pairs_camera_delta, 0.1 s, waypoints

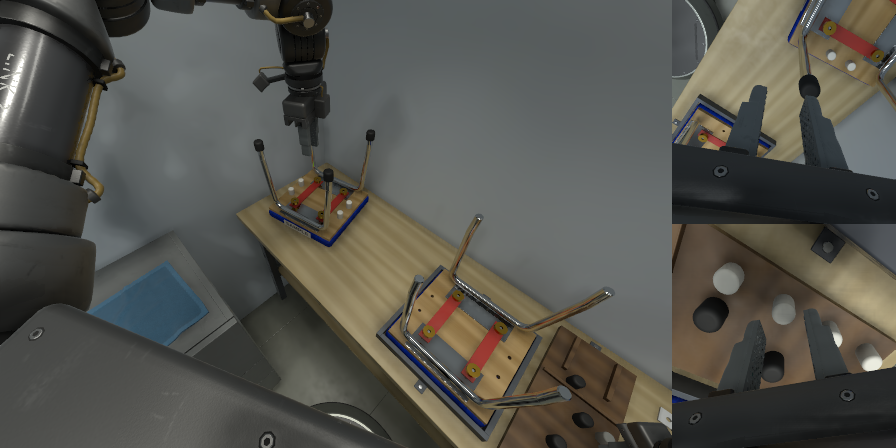R 531 455 508, 0 65 76, -3 76 -65, 33. L -58 -177 602, 1 65 76, 34 -72 61, 29. Base. Camera 754, 0 -65 -76

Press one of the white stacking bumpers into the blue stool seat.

R: position x=+0 y=+22 z=+26 | L: position x=-1 y=+0 z=+0 rotation rx=+0.6 ry=-0.2 rz=+0.2 | base forward=+0 left=+0 turn_left=+0.0
